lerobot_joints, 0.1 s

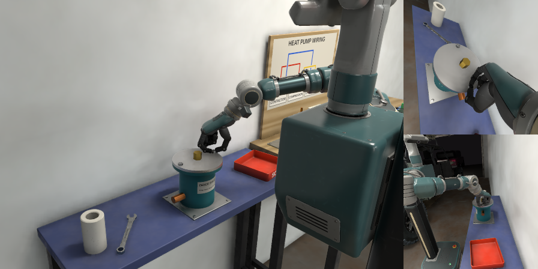R joints 105 61 -112 115 87 -44 9, 507 -139 927, -1 -1 -100, 70 71 -2, 0, tips 17 35 105, 20 58 108, 6 44 64, -10 41 57, -22 41 52. Torso joints 642. Camera -198 606 1407, 66 -65 -38, -69 -72 2
{"j1.pos": 105.1, "j2.pos": 61.5, "j3.pos": -111.6, "j4.pos": 115.3, "j5.pos": 86.9, "j6.pos": -43.8, "j7.pos": 9.5, "grip.pos": 0, "thumb_x.pos": 17.4, "thumb_y.pos": 35.3, "thumb_z.pos": 105.3, "index_x.pos": 19.7, "index_y.pos": 57.7, "index_z.pos": 107.9, "middle_x.pos": 6.4, "middle_y.pos": 43.6, "middle_z.pos": 63.8, "ring_x.pos": -9.5, "ring_y.pos": 41.1, "ring_z.pos": 57.5, "little_x.pos": -21.5, "little_y.pos": 40.9, "little_z.pos": 51.9, "t1.pos": 642.3}

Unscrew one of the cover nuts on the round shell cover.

{"j1.pos": 99.2, "j2.pos": 60.4, "j3.pos": -104.2, "j4.pos": 107.4, "j5.pos": 107.6, "j6.pos": -48.7, "j7.pos": -25.7, "grip.pos": 0, "thumb_x.pos": 18.9, "thumb_y.pos": 41.5, "thumb_z.pos": 102.8, "index_x.pos": 20.5, "index_y.pos": 49.0, "index_z.pos": 103.3, "middle_x.pos": 6.4, "middle_y.pos": 44.6, "middle_z.pos": 63.2, "ring_x.pos": -10.5, "ring_y.pos": 41.9, "ring_z.pos": 56.7, "little_x.pos": -21.2, "little_y.pos": 40.9, "little_z.pos": 51.8, "t1.pos": 639.8}
